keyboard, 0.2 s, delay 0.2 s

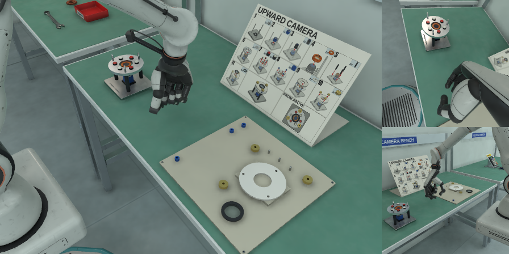R -105 647 762, -27 86 -44, 12 48 87, 10, tips 24 44 154, 25 90 157, 9 61 105, -14 57 94, -30 55 85. Camera 720, 0 68 73, 100 0 0

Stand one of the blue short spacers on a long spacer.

> d17 f8 s30 i9 q4 l3
